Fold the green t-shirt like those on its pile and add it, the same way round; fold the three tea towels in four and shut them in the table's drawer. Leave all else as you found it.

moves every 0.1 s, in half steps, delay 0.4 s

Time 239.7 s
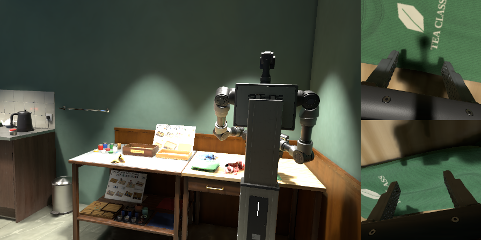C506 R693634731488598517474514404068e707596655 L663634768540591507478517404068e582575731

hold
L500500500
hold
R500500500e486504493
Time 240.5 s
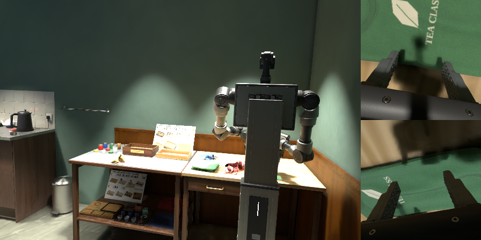C506 R695634733488598517474514404068e707596656 L661634767540591504477514404068e581575731

R500524533489496497500 L501526471492496508500
R500530541488494495500 L503530464490496511500
R501532543486494495500 L501532463488496511500
R500530541486496493500 L499530463488498509500
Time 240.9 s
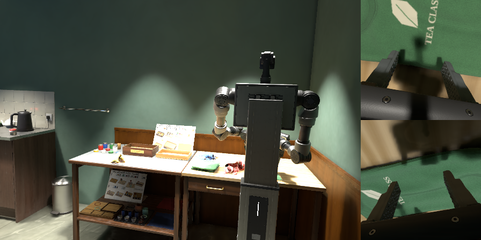C506 R695634733488598516474512404068e702597654 L661634766540592503478513403068e581575731

R499528537488496495500 L499530465490498509500
R498530525 L500530475
R497530511498498499500 L500528485
R498530507 L499526490
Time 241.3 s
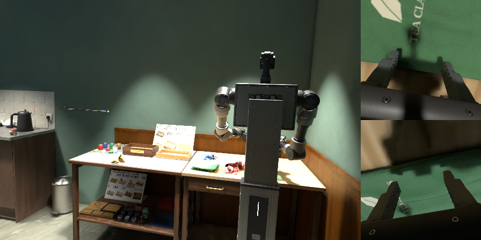C506 R695641742491599506478503402068e698595664 L661641759533594497480504402068e584576729

R499526504 L500524492500500500500
R501516502
L501506498
R500500500
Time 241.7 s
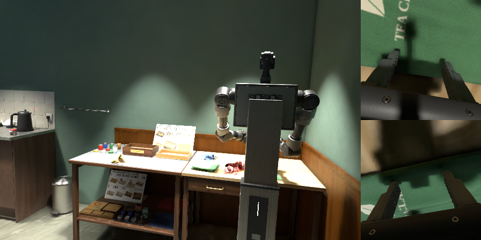C506 R694647746493600501480499402068e694591672 L661647754530595494480500402068e587578727

R500500500
hold
R500502500 L498500501
R500504500 L498504501
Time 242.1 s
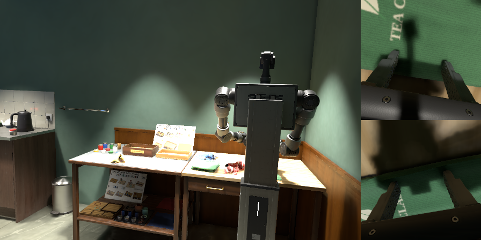C506 R694650747493600501480499402068e691591673 L661649754530595494480500402068e586579726

R500506500 L500506500
R500506500 L500506500
R500506500 L500506500
R500506500 L500506500
R500506500 L499506498
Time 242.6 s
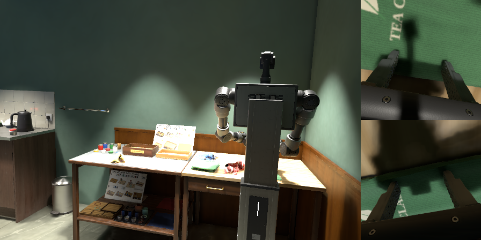C506 R694651747493600501480500402068e691591673 L661650754530595494480500402068e586579726

R500506500 L500506500
L500506500
R499504498 L500506500
L500508500
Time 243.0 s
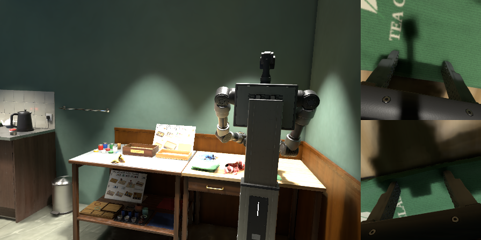C506 R694652747493600501480500402068e690591673 L661651754530595494480500402068e586579726

R500506500 L500506500
hold
hold
hold
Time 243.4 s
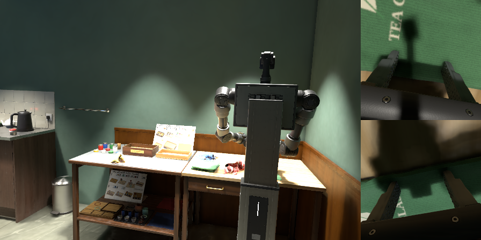C506 R694652747493600501480500402068e690591673 L661652754531595494481500402068e586579726

hold
R500506500
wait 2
R500506500500500500494 L500506500500500500494
hold
R500504500 L500504500
hold
R500504500498500501494 L500506500500500500494
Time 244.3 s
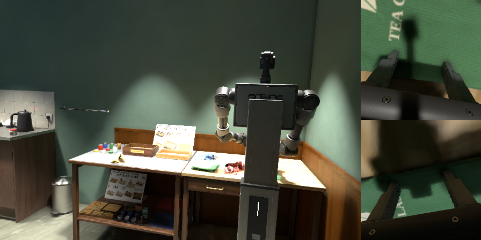C506 R694652747493600501480500402068e690591673 L661652754531595494481500402068e587579726

hold
hold
R500506500
R500506500500500500494 L499504498500500500494
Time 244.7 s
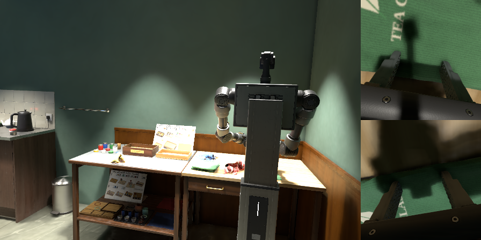C506 R694652747493600501480500402057e690591673 L661652754531595494481500402057e586579726

hold
L500506500
hold
R501506498500500500494 L500506500499500502495
hold
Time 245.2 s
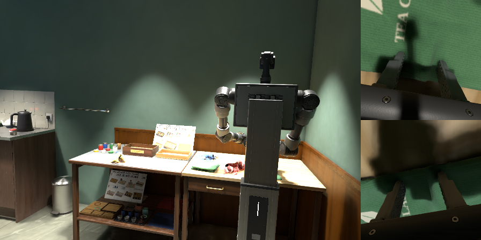C506 R694652747493600501480500402051e690591673 L661652754531595494481501402051e586579726

L500504500
R500504500
R500506500498500501494 L500506500500500500494
hold
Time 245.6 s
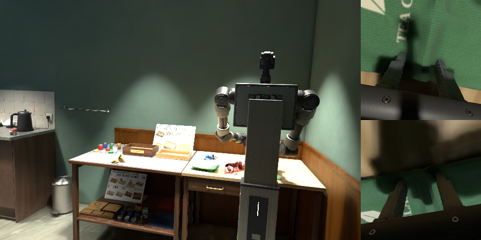C506 R694652747494600502480500402045e690591673 L661652754530595494481500402046e587579726

hold
R502504499
R502504499500500500494 L500504500500502500493
R500506500
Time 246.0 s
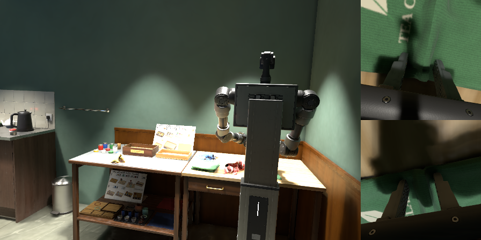C506 R694652747493600501480500402040e690591673 L661652754530595494481500402040e587579726

hold
L498506499
R499506498500500500494 L498506501500500500494
hold
hold
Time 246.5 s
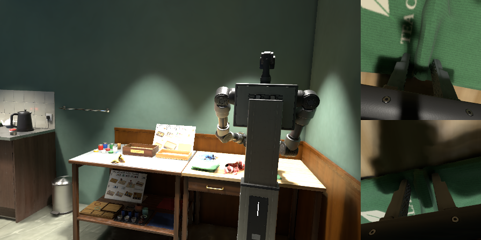C506 R694652747493600501480500402034e690591673 L661652754531595494480500402034e587579726

hold
R500504500498500501494 L500504500499500502494
hold
R502506499 L500506500500500500500
hold
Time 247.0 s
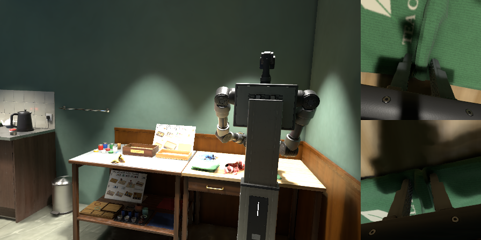C506 R694652747494600502480500402028e690591673 L661652754531595494480501402028e586579726

R500506500500500500494 L498506499500500500494
hold
R500504500
hold
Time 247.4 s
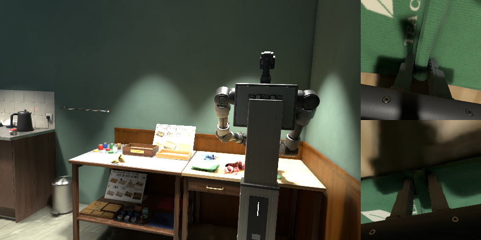C506 R694652747493600501480500402023e690591673 L661652754530595494480500402022e587579726

R500506500500500500493 L500504500500500500494
hold
R502506499500500500496 L499506498498500501495
hold
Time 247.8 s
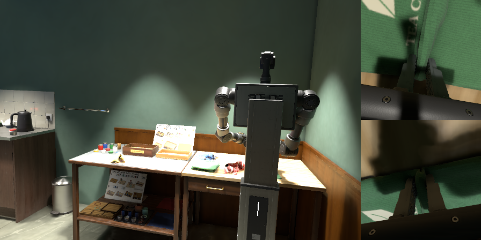C506 R694652747494600501480500402017e690591673 L661652754531595494480501402017e586579726

R502504499500500500495
R502504499500500500495 L500506500501500502500
R500506500
hold
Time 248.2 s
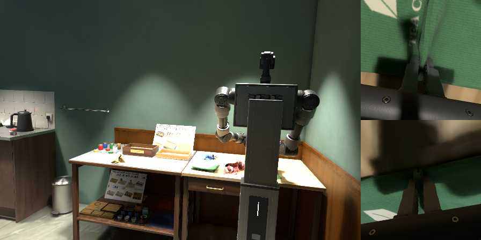C506 R694652747494600501480500402009e690591673 L661652754531595494480500402009e586579726

hold
hold
hold
hold
R502504499 L500504500
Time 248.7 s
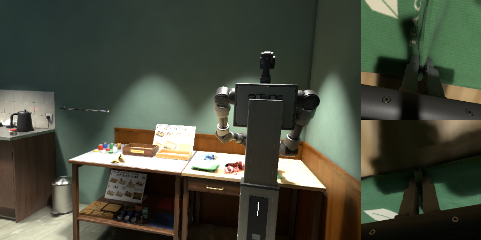C506 R694652747494600502480500402007e690591673 L661652754530595494481500402009e587579726

hold
hold
R500506500
L499506498
hold
hold
R502504499
hold
hold
R500506500
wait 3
R502504499
hold
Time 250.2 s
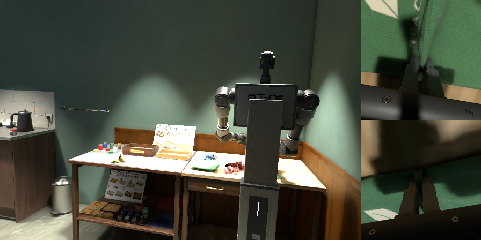C506 R694652747494600502480500402007e690591673 L661652754531595495481501402009e587579726

hold
R500506500
hold
hold
hold
R502504499
hold
hold
hold
R500506500
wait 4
R502504499
hold
hold
hold
R500506500
hold
hold
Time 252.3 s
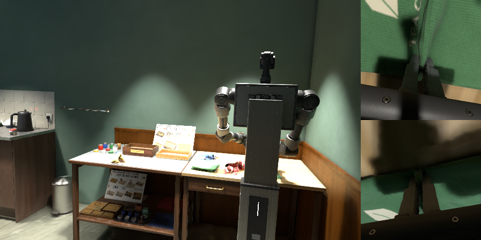C506 R694652747493600502480500402007e690591673 L661652754531595495481501402009e587579726

hold
R502504499
hold
hold
R500506500
hold
hold
hold
R500504500
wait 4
L500504500
R502494499e498488501 L500494500e500488500
R502478499e498472501 L500478500e500474500
R501464502e498460501 L500464500e500460500
R498462501e498460501 L499462498e500462500
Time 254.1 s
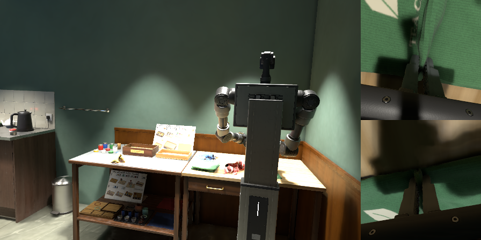C506 R694652747494600502480500402007e690591673 L661652754530595495481501402009e587579726

R499474498e498472501 L499474498e499472498
Re498488501
hold
R501500502
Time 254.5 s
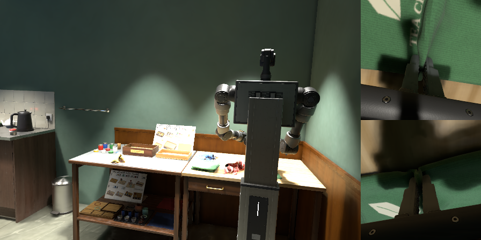C506 R694647747493600501480500402007e690586673 L661647754530595494480500402008e587574726

hold
hold
hold
hold
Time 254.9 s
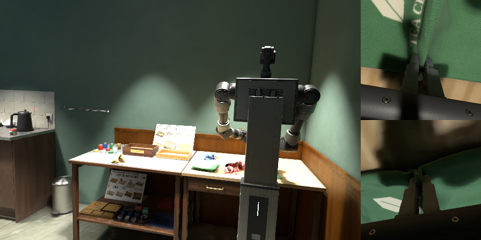C506 R694645747493600501480500402007e689583673 L661645754530595494480500402008e587571726

hold
R501486504504500501500 L501486504504500499500
R502470506508500500500 L500470506508500498500
R502454508514500496500 L500454508514500496500
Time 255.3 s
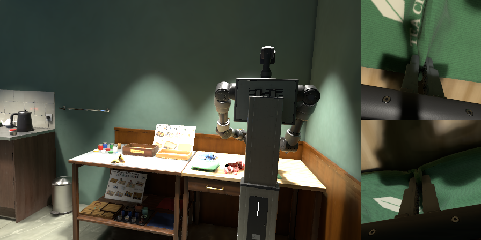C506 R694645747493600501480500402007e689583673 L661645754530595494480500402008e587571726

R501446510517500495500 L501448510517500495500
R501440512520500497500 L501442512520500497500
R502440514518500497500 L504440514520500497500
R504442515520500497500 L505442517519502495500
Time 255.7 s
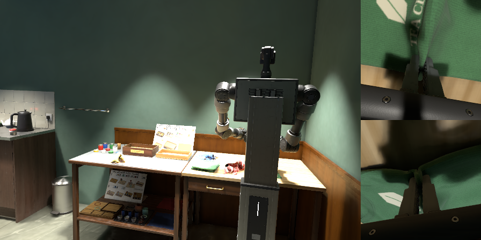C506 R694641748494600505480504402007e690583672 L661641755531595498480504402008e585571726

R505442519522500496500 L505444519521502494500
R505446519524500496500 L506446521523502494500
R506448523526500495500 L504446524523502494500
R504448524526500497500 L505448526525502493500
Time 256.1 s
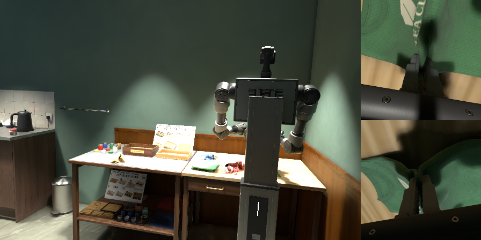C506 R695630750496598517480516403007e696585668 L661630757533594509481517403008e581572725

R505448526526500497500 L507446525525502493500
R507448525526502495500 L507448525525500493500
R506446523526502495500 L507446527525502493500
R506446523526500495500 L507448525525502493500
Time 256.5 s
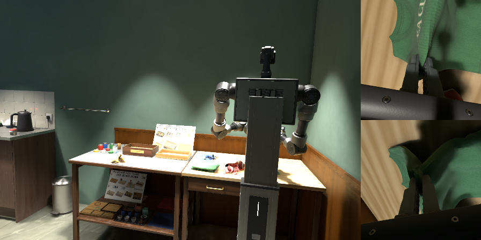C506 R696617755499594535481535408007e700586666 L663617762538589525480535408008e578572726

R507446525528500495500 L505444528527502493500
R505446528528502495500 L505444528527502493500
R505444528528502495500 L506444531525502493500
R505444528525502493500e500500500 L506446530525502493500
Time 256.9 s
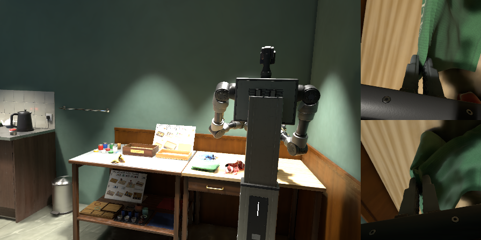C506 R697606760502586552481551416007e701586665 L664606767542581540481551416008e573570728

R507444527525502493500e502500499 L508442531527502493500
R509444527525502493500 L508444529526502495500
R505446526526502495500 L507446527525504493500
R503456520522502496500 L504456522519502495500
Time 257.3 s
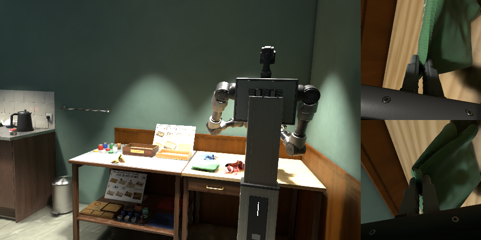C506 R698595765506574567483567427007e697587663 L666595773546571553483566427008e568567733

R502468514515502496500 L500468516514502496500
L502482508508500498500
R502494501504500499500
R502500499 L502500499502500499500
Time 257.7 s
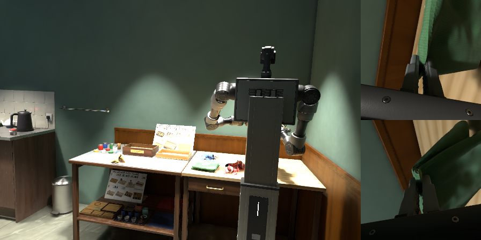C506 R700584771510561578485579440007e696587664 L667584779550558564485579441008e563558741

hold
hold
hold
hold
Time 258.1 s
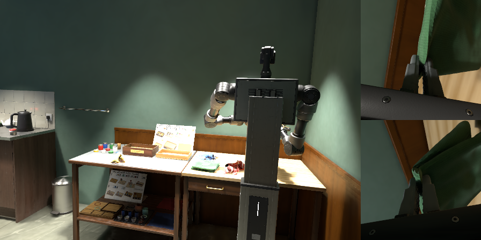C506 R700581772511557581486582444007e695587664 L667581781551555567485582444008e562554744

hold
hold
hold
hold
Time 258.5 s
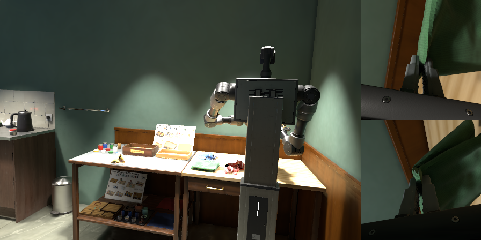C506 R700581772511557581486582444007e694587663 L667581781551554567485582445008e562553744

hold
hold
hold
hold
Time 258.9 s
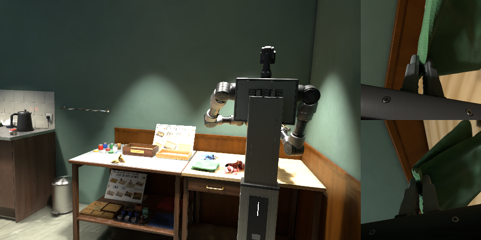C506 R700581772511557581486582444007e694587663 L667581781551554567485582445008e562553744

hold
hold
hold
hold
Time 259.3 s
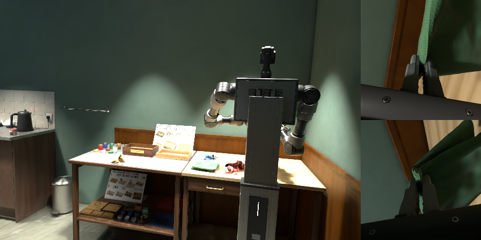C506 R700581772511557581486582444007e694587663 L667581781551554567485582445008e562553744

hold
B497500499
B491500497
B483500493
B475500490
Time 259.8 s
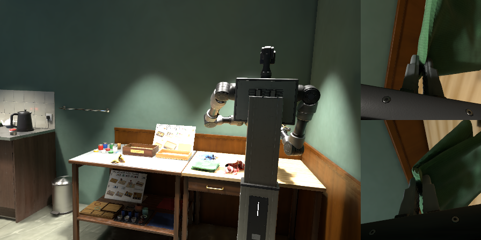C506 R700581772511557581486582444007e694587663 L667581781551554567485582445008e562553744

B466500487
B458501484
B452501480
L499496496 B446501479
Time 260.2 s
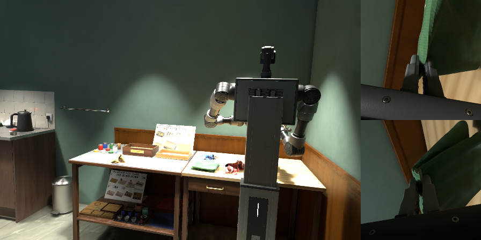C506 R701581768512558581485582444007e693587659 L668581776552554566485582445008e562553741

B440501478
L499498498 B435501476
R498496494 B432502474
B429502472
